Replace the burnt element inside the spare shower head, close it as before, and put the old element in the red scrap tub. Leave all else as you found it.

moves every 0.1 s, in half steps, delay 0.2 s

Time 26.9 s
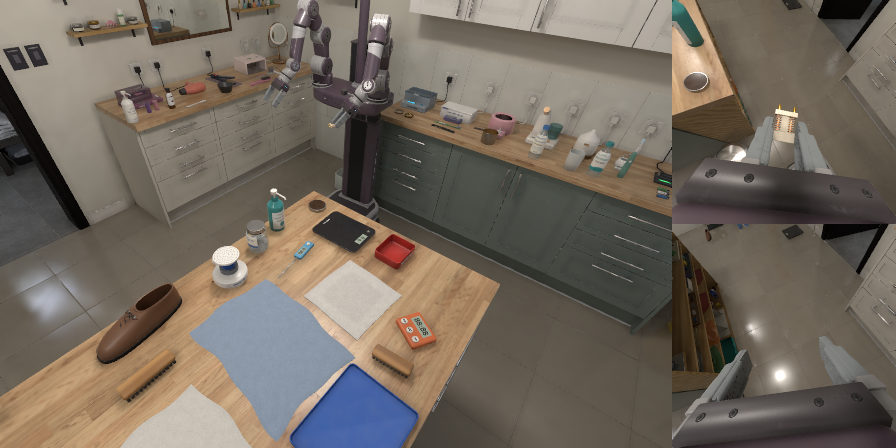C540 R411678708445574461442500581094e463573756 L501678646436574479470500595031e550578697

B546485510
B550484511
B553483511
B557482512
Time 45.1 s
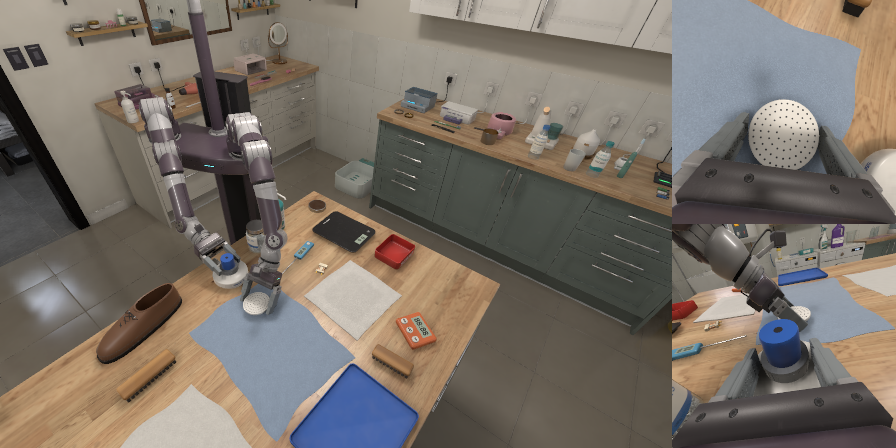C540 R415722453576531442439500420070e348658533 L442734420474582449411500546094e439635494

R462490532 L507462523498508493500
R443484545501500503500 L506450532497522484500
R434482552508502509500 L498450531493546470500
R434488558517504518500 L488460523489570456500
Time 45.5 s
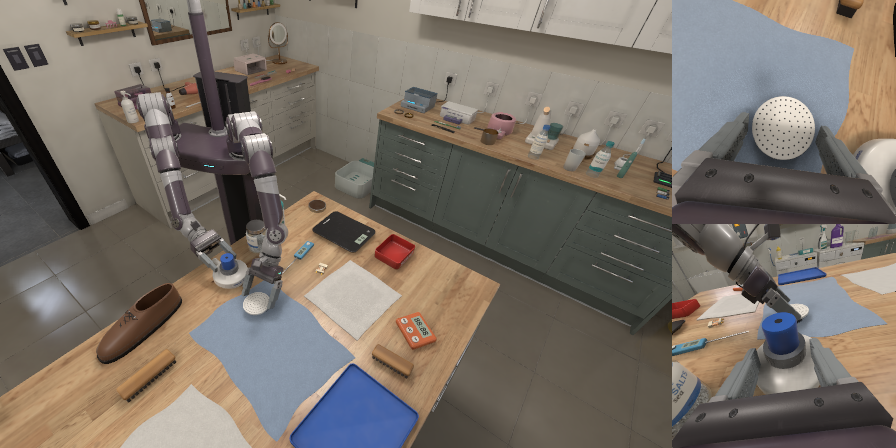C540 R410721458575531442439500421070e345655535 L443729424474582449413504550094e440630496

R444494549518506523500 L482466517486586447500
R462496534515504520500 L480468515485592444500
R480498521511502512500 L481468513486594447500
L479470514487596449500
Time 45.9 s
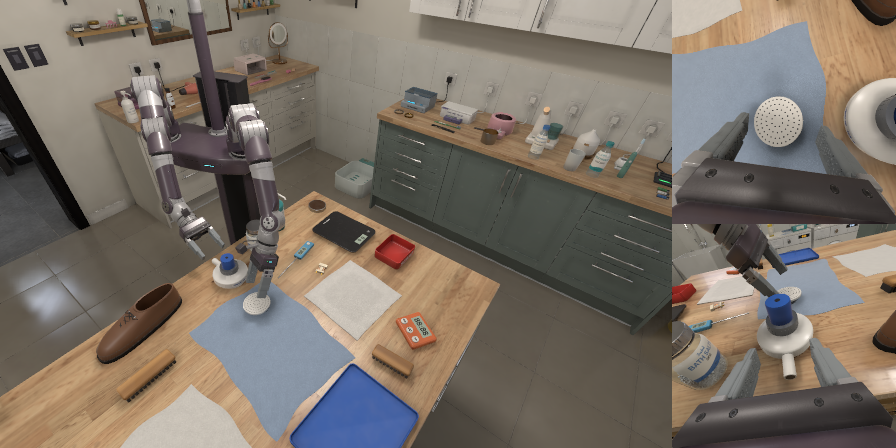C540 R397719468569546444436500423070e340640541 L441720428477586455456532584094e438620498

L479470514488598452500
L480468515488596454500
L479468514490598455500
L479468514492600455500
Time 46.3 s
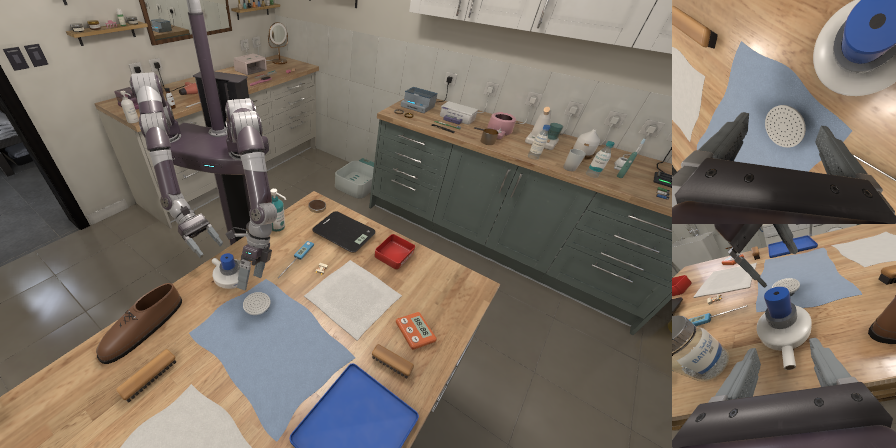C540 R396719470567550445436501423070e340636542 L437714430480590462535543583094e433614500

L480468515492600460500
R497498501 L480468515494600462500
L480474517494602462500
L479482520495602465500
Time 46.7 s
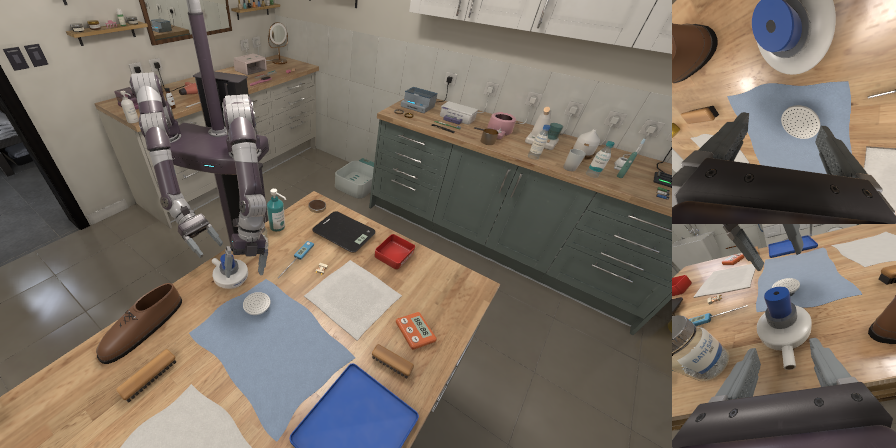C540 R396719470567550445436501423070e340636542 L433707433484594469592526530094e429608502

L477490524496604467500
L477496526497604470500
L476500528499604472500
L475502530498604474500
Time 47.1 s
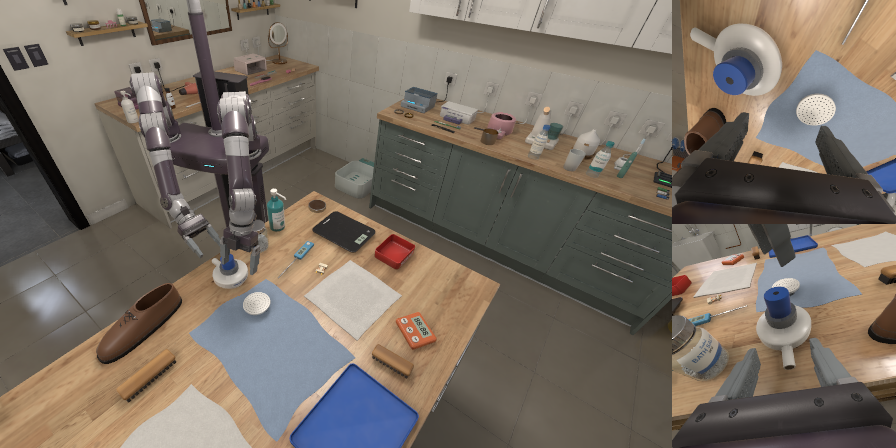C540 R395719470567550445436501423070e339636542 L429704436488597477589500455094e424605503

L476502528499606477500
L476502528501606477500
L476502528502606480500
L476500528504608482500
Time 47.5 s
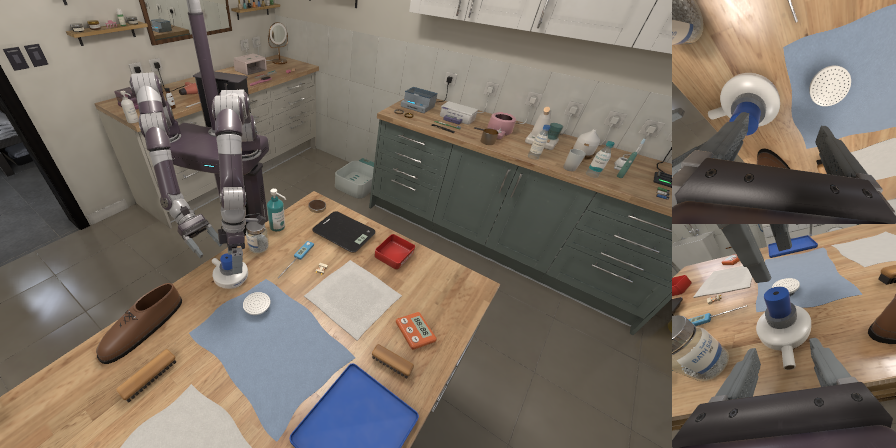C540 R395719470567550445436501423070e339636542 L424705442492598485530488405094e420604504

L476500528503608484500
L475502530504608487500
L477502530506608487500
L478500529508606490500
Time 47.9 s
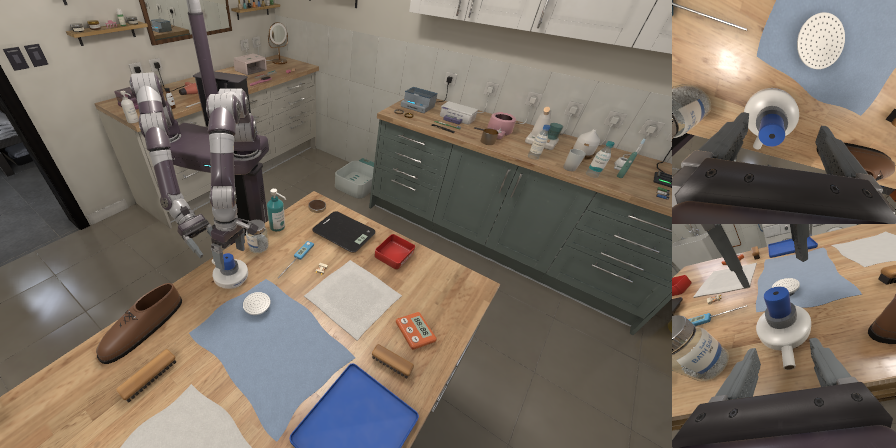C540 R395719469567550445436501423070e339636542 L419706447496600492451491413094e416603505

L480500523506588494500
L484500516505564497500
L492498512504536499500
L498498508503514499500
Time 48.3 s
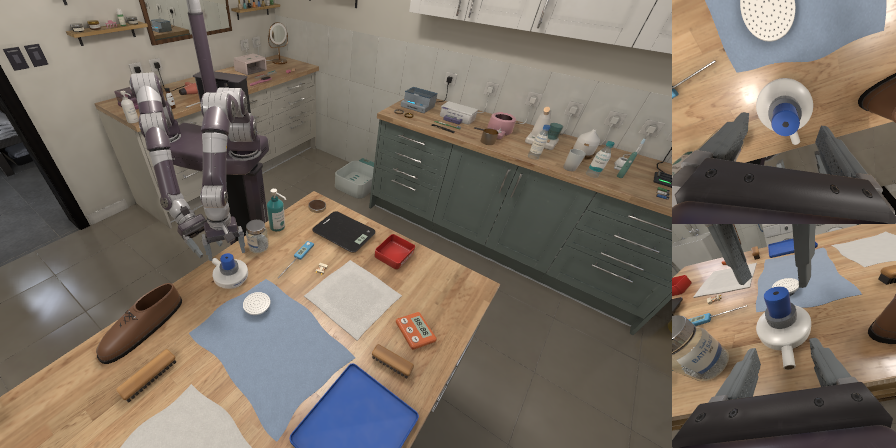C540 R395719469567550445436501423070e340636542 L414707452500600499406499466094e413602505

hold
L497498501
hold
hold
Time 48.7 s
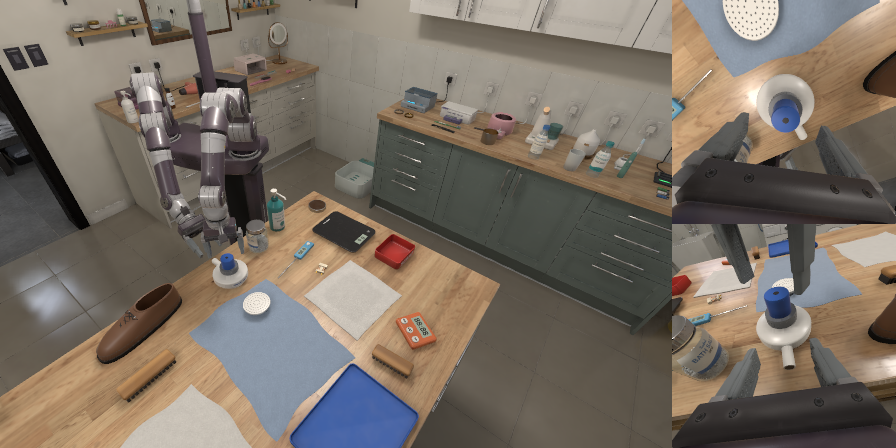C540 R396719469567550445436501423070e340636542 L414707453500600501403500477094e412602505

R499498504500500500472 L499498502500500500476
R501502503 L499506502
R503508499497500501500 L498514499
R509522492 L499528497
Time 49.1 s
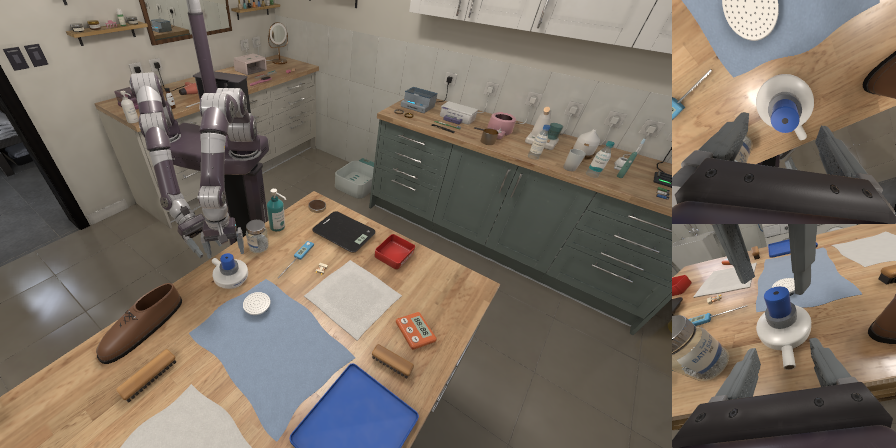C540 R396719470567550445436501423055e339636542 L414707453500600501403500477080e412602505

R514534488497498503500 L499538497
R514538488 L498540499
R509536490497500501500 L497538501
R503530497 L497534503
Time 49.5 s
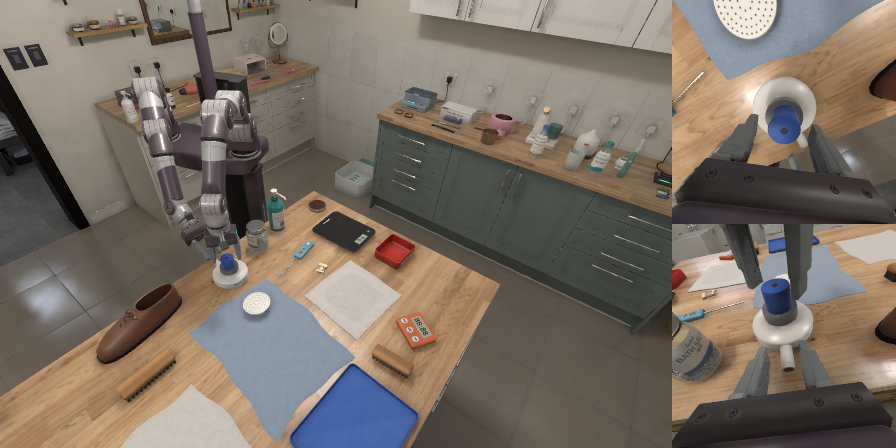C540 R398725467566550445437498422042e341641540 L414714452500600501403501477070e412607502

R502522501 L499528504
R499512502 L499520502
R499506502 L499512502
hold
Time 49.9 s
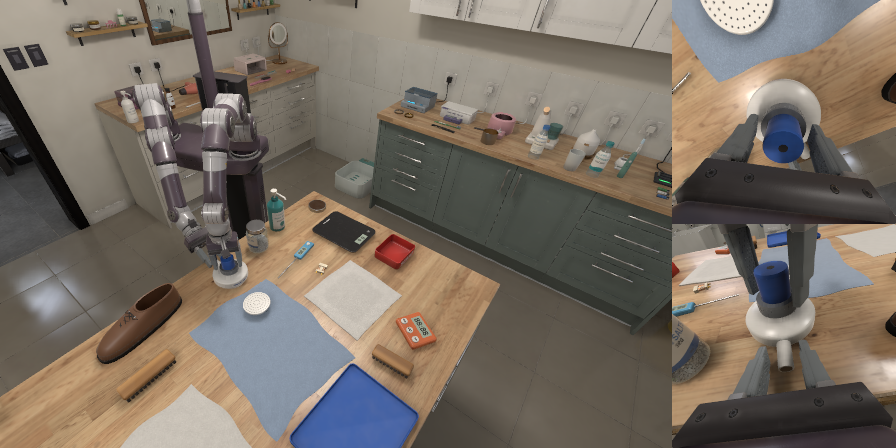C540 R399731466566550444437497423042e343648538 L414721452500600501403500477070e412612499

hold
R497498503
hold
hold
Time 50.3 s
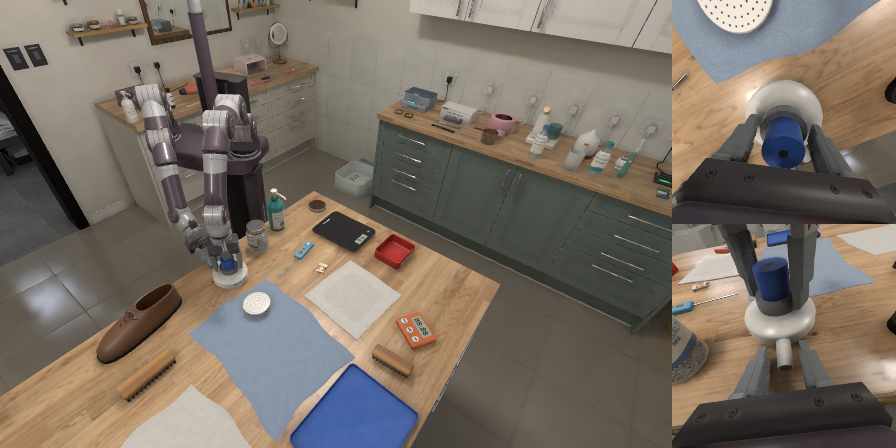C540 R399732466566550444437497423042e343649538 L414723452500600501403500477070e412613499

hold
R499498502500500500460 L499498502498500499460
R499498502500500500460 L499498502498500499460
R499498504500500500463 L497498501500500500460
L497498501500500500490
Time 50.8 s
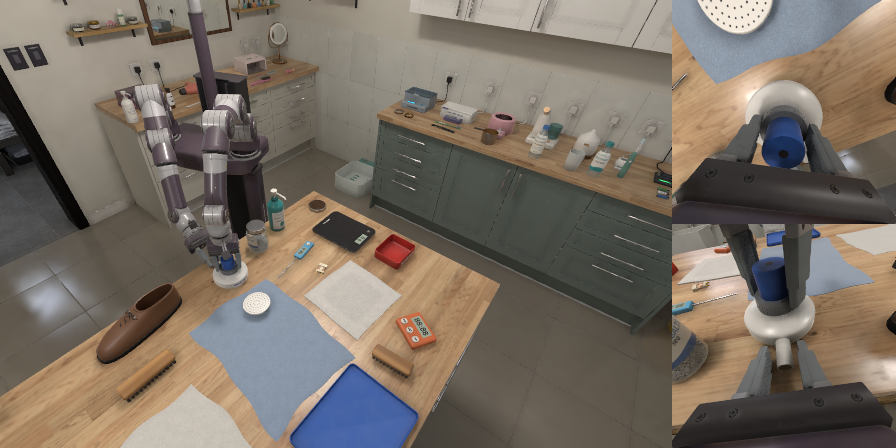C540 R399732466566550444437497423022e343649538 L414723452500600500403500477061e412613499

L499498502500474500490
L499498502500430500490
L499498502500398500500
L497498501500388500500
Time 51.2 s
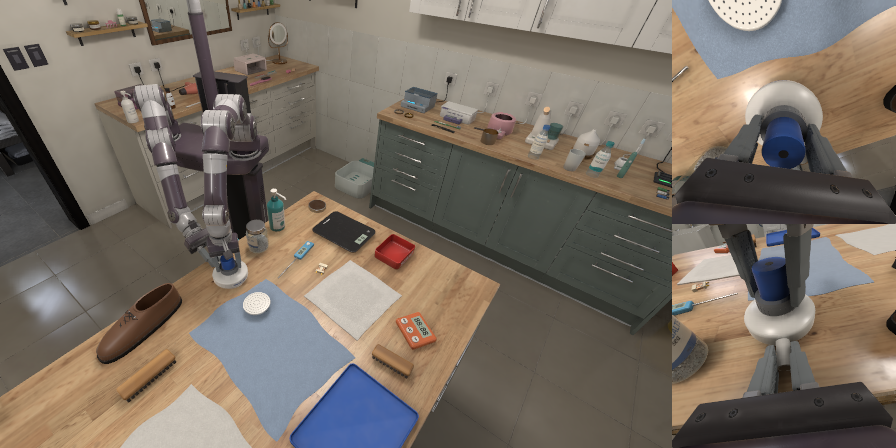C540 R399732466566550444437497423020e343649538 L414723452500600501407500463060e412613499

L497498501501388498500
L497498501501388498500
L497498501501388498500
L497498501501388498500
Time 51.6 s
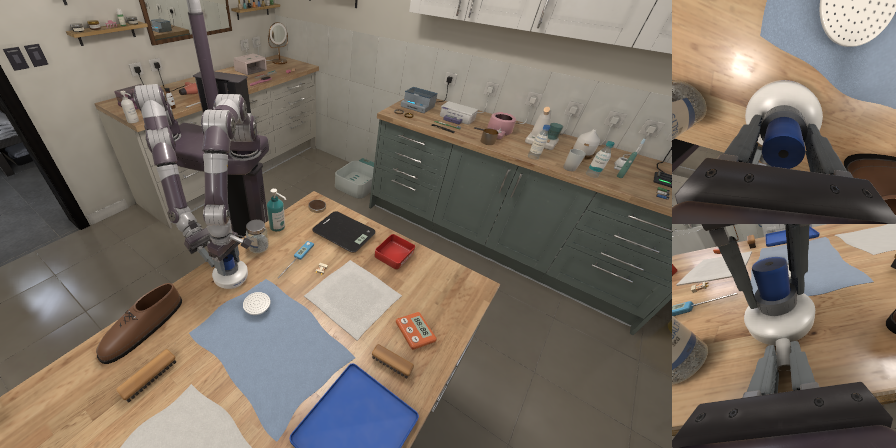C540 R399732466566550444436498423020e343649538 L414722452500600500464500407060e412613499

L497498501501390498500
L497498501503388499500
L498498499503388499500
L498498499500388500500
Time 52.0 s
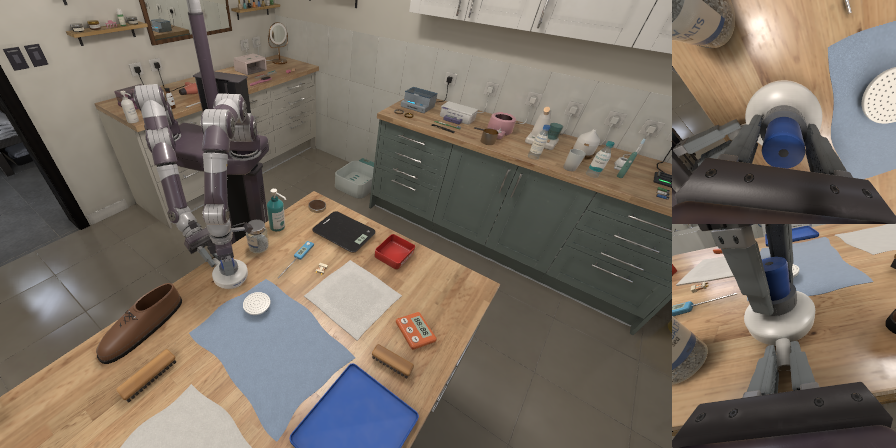C540 R399732466566550444436498423020e343649538 L414722452500600500544500410060e412613499

L498498499500388500500
L498498499500388500500
L500498500500388500500
L500498500500388500500
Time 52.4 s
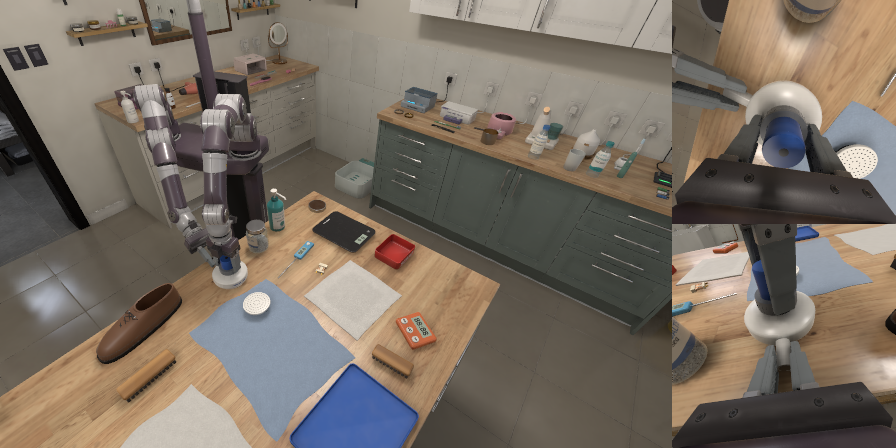C540 R399732466566550444436498423020e343649538 L414722452500600501596500473060e412613499

L500498500498388499500
L500498500499388497500
L500498500499386497500
L500498500501388498500
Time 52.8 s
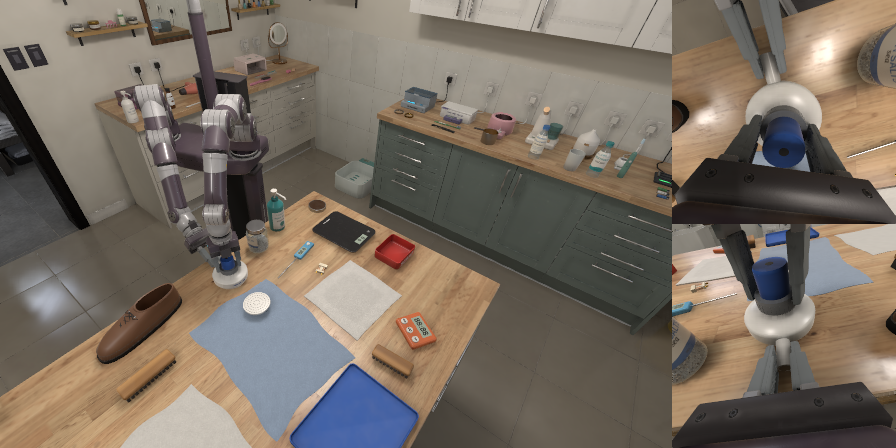C540 R399732466566550444436497423020e343649538 L413722452500600501585500553060e412613499

L502498501501388498500
L502498501501388498500
L501498503501388496500
L501498503501388496500
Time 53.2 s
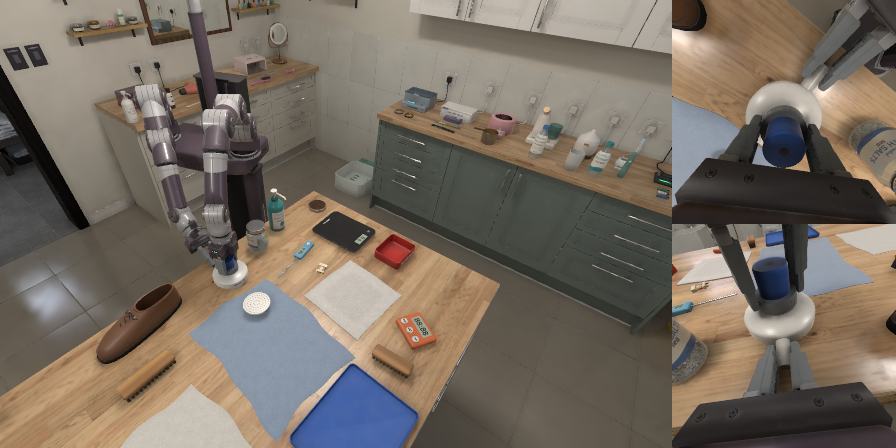C540 R399732466566550444436498423020e343649538 L413722452499600500517500599060e412612499

L501498503503388499500
L499498502503388499500
L499498502503388499500
L499498502503386499500
